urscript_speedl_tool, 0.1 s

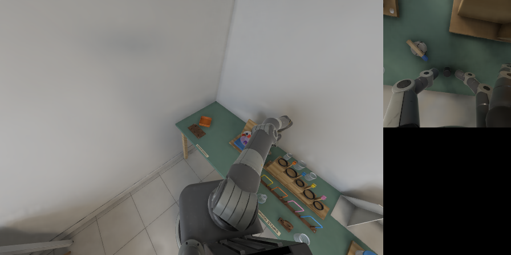R 657 971 588, 0 100 -1, -69 1 72, 38, tips 0 -32 175, 30 122 159, 0 29 178, -30 125 157. Base. Camera 998, 0 79 62, 100 0 0

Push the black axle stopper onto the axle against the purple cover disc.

speedl(in_tool([0.000, 0.002, 0.010, 0.00, 0.00, 0.00]), a=5)
rq_move(192)
set_thumb([0.000, 0.000, 0.000])
set_index([0.000, 0.000, 0.000])
set_middle([0.000, 0.000, 0.000])
set_ring([0.000, 0.000, 0.000])
set_base([0.000, 0.000, 0.00])
